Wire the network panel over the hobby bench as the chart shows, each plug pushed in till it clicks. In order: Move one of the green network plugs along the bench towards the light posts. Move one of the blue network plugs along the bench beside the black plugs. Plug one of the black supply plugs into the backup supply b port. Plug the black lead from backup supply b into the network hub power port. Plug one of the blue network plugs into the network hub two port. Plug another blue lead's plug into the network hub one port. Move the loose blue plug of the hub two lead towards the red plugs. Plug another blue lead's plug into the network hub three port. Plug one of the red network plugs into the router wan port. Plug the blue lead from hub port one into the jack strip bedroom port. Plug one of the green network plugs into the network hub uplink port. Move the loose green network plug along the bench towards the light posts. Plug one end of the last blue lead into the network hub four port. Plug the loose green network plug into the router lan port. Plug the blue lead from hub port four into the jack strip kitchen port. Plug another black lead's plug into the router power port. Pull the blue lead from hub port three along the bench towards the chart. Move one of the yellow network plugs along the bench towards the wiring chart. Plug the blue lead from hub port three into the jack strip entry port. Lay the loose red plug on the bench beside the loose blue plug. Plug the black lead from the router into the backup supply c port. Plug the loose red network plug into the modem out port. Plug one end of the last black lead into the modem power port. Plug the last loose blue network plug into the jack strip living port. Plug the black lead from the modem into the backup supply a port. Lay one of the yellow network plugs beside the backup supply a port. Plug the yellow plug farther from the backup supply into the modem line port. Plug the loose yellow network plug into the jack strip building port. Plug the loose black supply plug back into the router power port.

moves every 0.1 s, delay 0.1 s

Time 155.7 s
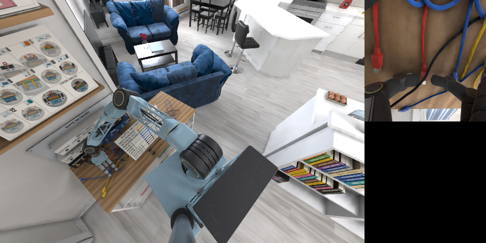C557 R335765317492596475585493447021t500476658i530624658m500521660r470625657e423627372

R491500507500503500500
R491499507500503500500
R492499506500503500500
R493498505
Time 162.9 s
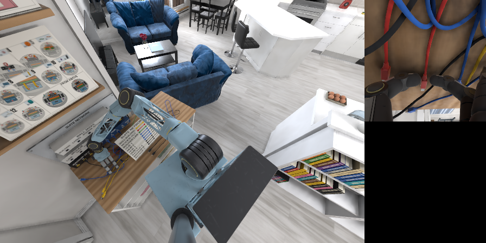C557 R335767322488595471583493444016t500479658i530623659m500519660r470623659e427630377

Ri500506494
Ri500504495
Ri500504495
R501502499i500503497
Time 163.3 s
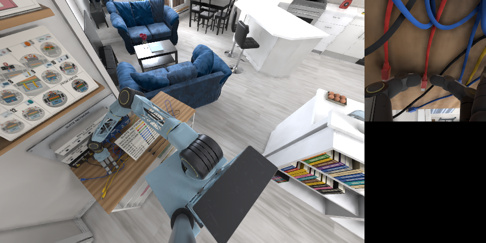C557 R335767322488595471583494444017t500479658i530624658m500519660r470623659e428630377

R501503498i500503496
Ri500504495
Ri500504495
Ri500505494
Rt500499500i500505493
Rt500501500i500504496m500498500r500502498
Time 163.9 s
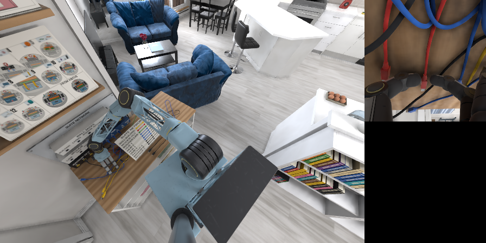C557 R335767322487595471583494444017t500479658i530623658m500519660r470623659e427630377

Rt500504500i500502498m500495500
R500502498m500495500
Rt500504501m500495500
Rt500503501i500502498m500495500
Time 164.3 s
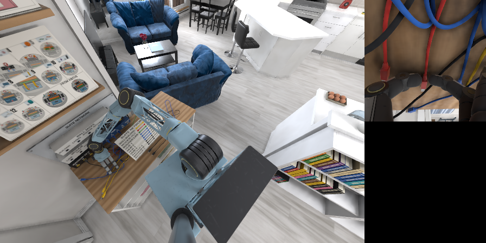C557 R335767322487595471583494444010t500482657i530623659m500515660r470622659e427630377

Rt500501500i500502498m500495498r500502498
R501502499t500507496i500499501m500485491r500499501
Rt500514492i500496504m500476484r500496504
Rt500516491i500492506m500474482r500493506
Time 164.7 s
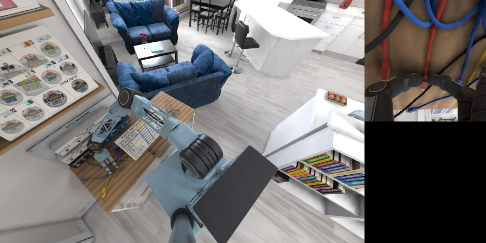C557 R335767322487595471583494444006t500483657i530621660m500513660r470621660e427630377

Ri500490507r500491507
Ri500492506r500492506
R500500500i500492506m500474483r500494504
R500497500r500496503
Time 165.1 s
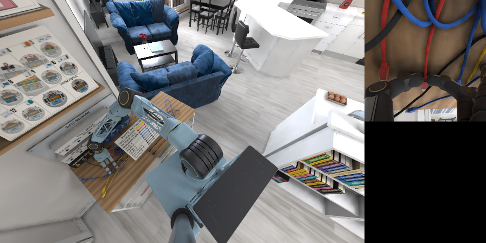C557 R335767322488595471582493444005t500484657i530618663m500512660r470611668e427630377

R500492500t500516490i500492506r500496502e502496503
R500486500i500492505m500473482r500496502
R500481500t500514492i500492505m500477486r500497502
R499479500t500510495i500492505m500482490r500492504
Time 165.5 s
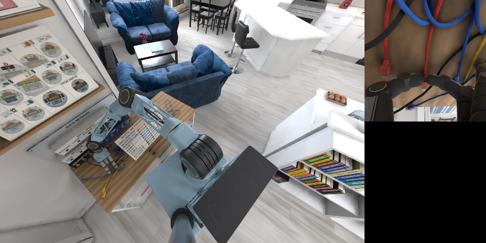C557 R335763322488595471583494444005t500484658i530609669m500512660r470606671e428626378

R500486499t500508496i500492505m500486492r500493504
R500495500i500492504r500497502
R500500500i500496502r500497501
Ri500498501r500499500
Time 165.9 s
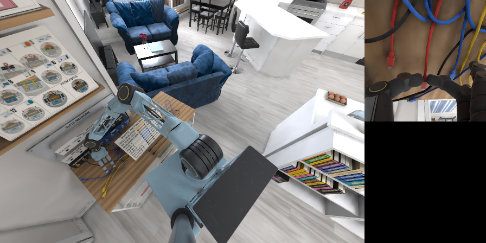C557 R335758322487595471582494444005t500484658i530599675m500512661r470601674e429624379

Ri500497501r500500499
R501498504500502500500i500498501r500498500
R501495508500505500500
R502486512500510500500i500498501r500496502
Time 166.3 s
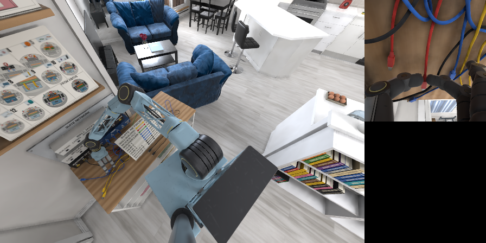C557 R335758323487595471581494442005t500484658i530597676m500512661r470598675e430622380

R502477510501512500500
R499472495501511500500t500509495i500499500m500485491
R496473476501509499500t500511494i500499500m500482489
R495479462501508498500t500513493m500480487e483472476
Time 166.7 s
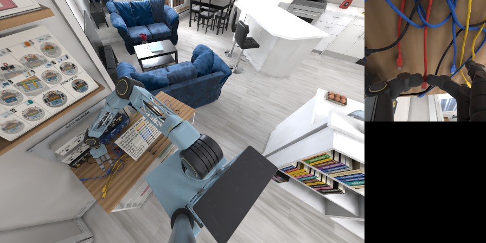C557 R335748323482595474571494429005t500484658i530595676m500512661r470595676e428608377

R497485457501508498500t500514492m500478486
R501488456501511498500t500516491m500475484
R506487457502515498500t500517489m500473481
R513484463502519497500
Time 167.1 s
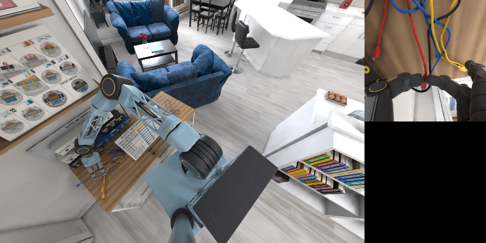C557 R334742307482596478561493421004t500484658i530595676m500512661r470595676e421599366

R519481472502522496500
R524478484502525495500
R526476494502526495500
R525477502501524495500
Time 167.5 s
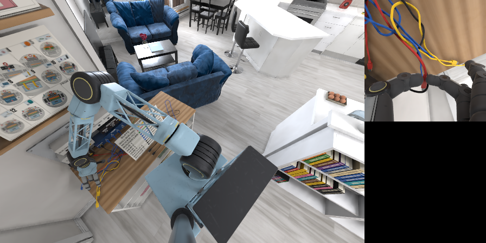C557 R343734295481597488527494404004t500484658i530595676m500511661r470595676e416573341

R522480507501521495500
R516486508500515496500
R510492505500509498500
R505497503500505499500
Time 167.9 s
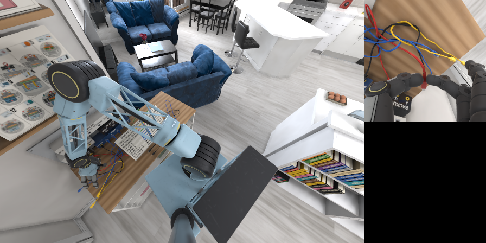C557 R350726298483598493499493400004t500484658i530595676m500511661r470595676e418562335

R502499501
R500500501501500499500
hold
hold
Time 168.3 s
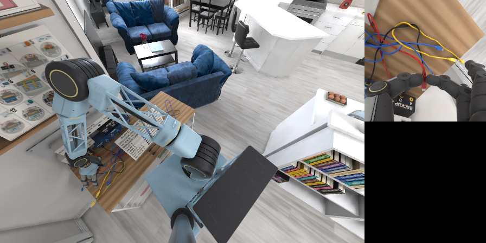C557 R351726298484599495496494400004t500484658i530595676m500511661r470595676e418562335

hold
hold
hold
Ri500512494r500512494
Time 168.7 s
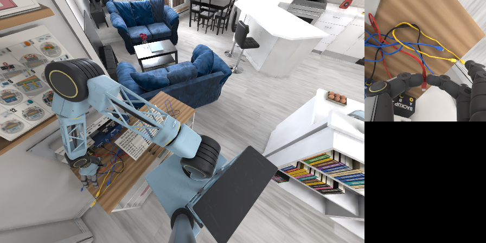C557 R351726298484599495496494400004t500484658i530595676m500511661r470595676e418562335

Ri500516491r500516491
Ri500516491r500516491
Ri500515490r500515490
Ri500515489r500514489
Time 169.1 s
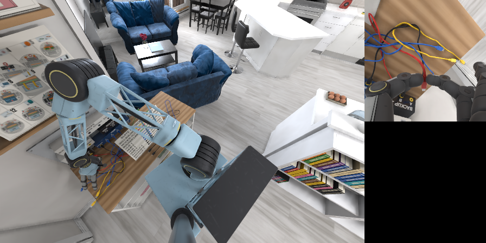C557 R351726298484599495496494400004t500484658i530613666m500511661r470613666e418562335

Ri500514489r500512490
Rr500509492
hold
hold
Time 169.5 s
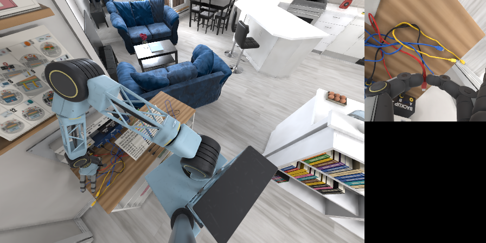C557 R351726298484599495496494400004t500484658i530626656m500511661r470625656e418562335

R499498501500502501500
R497495503500504503500
R494492507500507507500
R491490509500509510500
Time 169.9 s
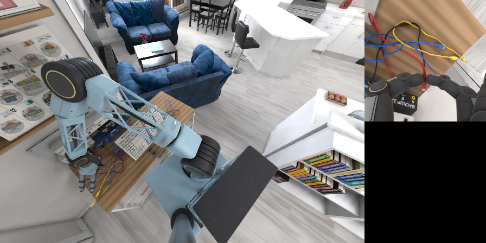C557 R350724300479598496491493401004t500484658i530626656m500511661r470626655e419558329

R493490507500508508500e501481462
R495492505499505506500e501487470
R496496507499504505500e498490463
R497496506499504505500
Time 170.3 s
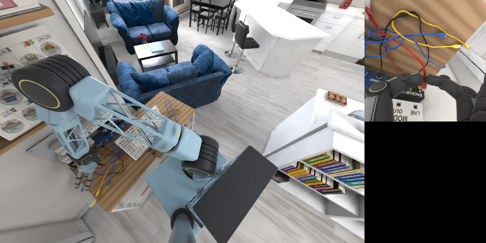C557 R347721303469595496482490402004t500484658i530626656m500511661r470626655e419552314

R496494504500504505500
R496493505500504505500
R494492510497504508500
R490489516493505513500
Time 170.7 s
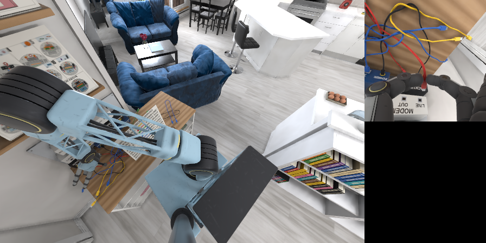C557 R345718306460592496478486404004t500484658i530626655m500511661r470626655e418550295

R489488521490504515500
R491489525487501514500
R493491526485499510500
R495493524484498505500
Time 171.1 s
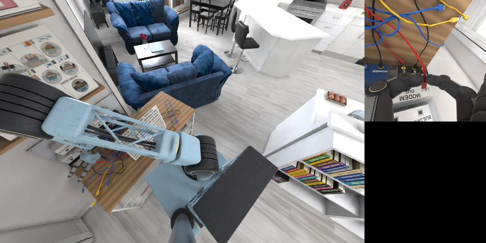C557 R340713315443580481479464409004t500484658i530626655m500511661r470626655e417552301

R497495518487499502500
R499497512491500500500
R500498506495500499500
hold
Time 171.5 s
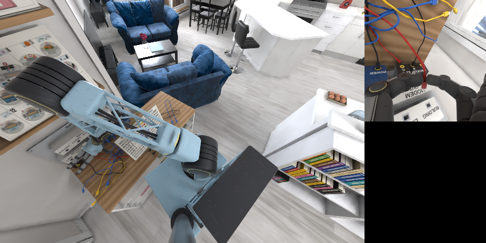C557 R339712321442576470480451415004t500484658i530626655m500511661r470626655e418553316

hold
hold
hold
hold
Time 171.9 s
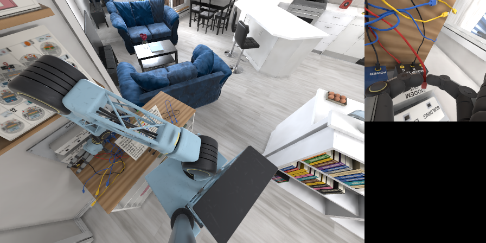C557 R339712320443576470480451415004t500484658i530626655m500511661r470626655e418553316

hold
hold
hold
hold
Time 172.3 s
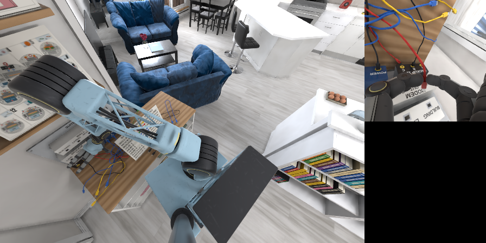C557 R339712320443576470480451415004t500484658i530626655m500511661r470626655e418553316

hold
hold
hold
hold
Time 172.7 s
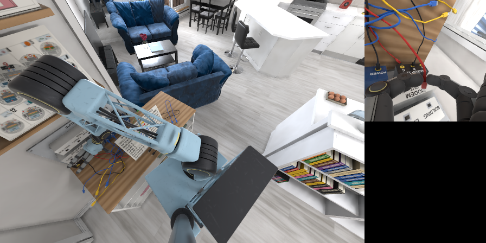C557 R339712320443576470480451415004t500484658i530626655m500511661r470626655e418553316

R500499503498500500500
R499499506496500499500
R499498511494501497500
R499497515491502495500
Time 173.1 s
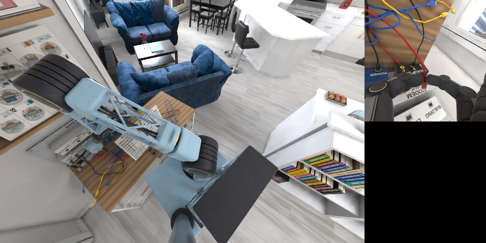C557 R339711323444576466479447418004t500484658i530626655m500511661r470626655e419554320

R499496521487503494500
R499496526485505493500
R501496531484506494500
R503498532484506497500
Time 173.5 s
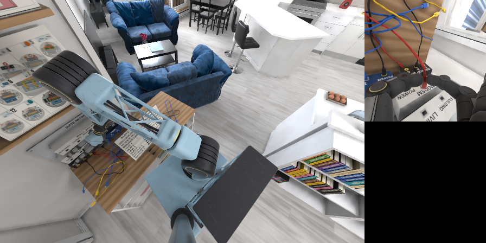C557 R339710333448572455468434432004t500484658i530626655m500511661r470626655e420558332

R504500534485506503500
R506503535486506509500
R508505535487505512500
R509507534487504513500
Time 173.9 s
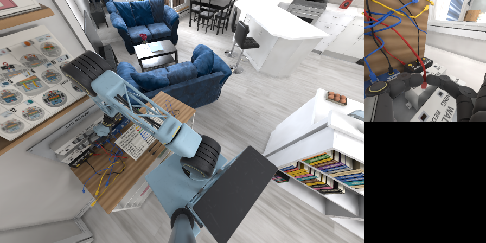C557 R341710348438556446470419450004t500484658i530626655m500511661r470626655e423568350

R509510533487503512500
R511514533487502510500
R513518532488501509500
R513520530488501509500
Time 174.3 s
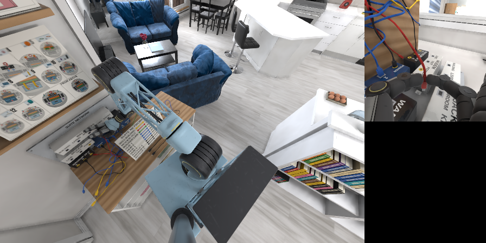C557 R345716362429535439482407467004t500484658i530626655m500511661r470626655e428586369

R511523526489502508500
R509524521490502506500
R506521514492501505500
R503518509494501504500
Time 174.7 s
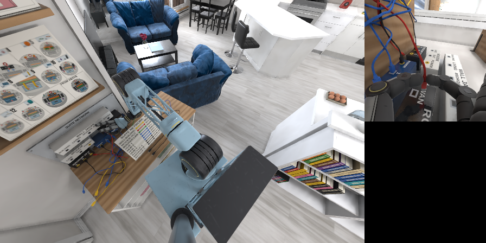C557 R349725371425519436491402482004t500484658i530626655m500511661r470626655e432606381

R501513505495501503500
R500508502
R500504500499501501500
hold
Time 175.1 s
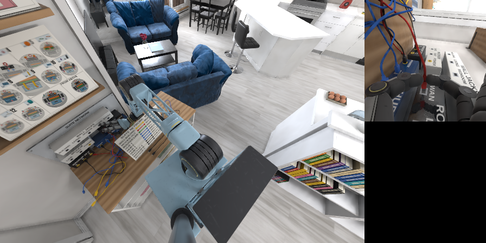C557 R349729372424514436493401487004t500484658i530626655m500511661r470626655e434613383

R501500500500500500500
hold
R499499500
R497499500
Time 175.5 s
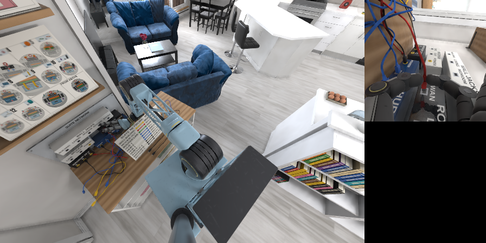C557 R349729372424514436493401487004t500484658i530626655m500511661r470626655e434613383

R496498501
R496498501499500501500
R496498502
R496500503
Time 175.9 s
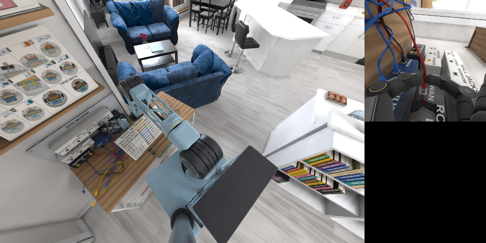C557 R348728373424512436494401488004t500484658i530626655m500511661r470626655e433614383

R496499503
R497500502
R497500502
R497500502
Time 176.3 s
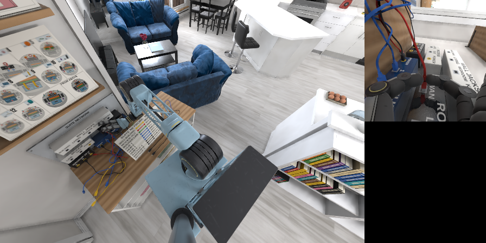C557 R346728374424512436494401488004t500484658i530626655m500511661r470626655e433615383

R497499502
R497499503
R500500500
hold
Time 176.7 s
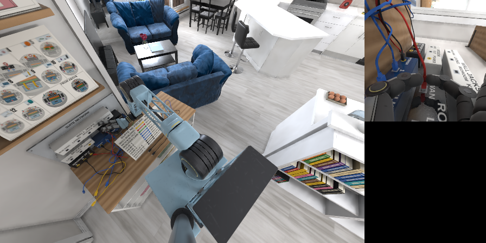C557 R346728374424512436494401488004t500484658i530626655m500511661r470626655e433615383

hold
R500499501
hold
hold
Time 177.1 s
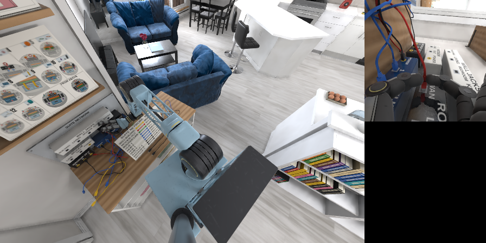C557 R346728374424512436494401488004t500484658i530626655m500511661r470626655e433615383

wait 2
R500500501500501501500
R499500499500505503500
R498500498499509506500
R498499500499507505500
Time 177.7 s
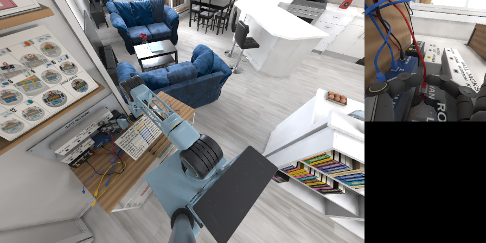C557 R345729373419509441498401488004t500484658i530626655m500511661r470626655e434616384

R497499502500503502500
R496499503
R494499504
R493499505
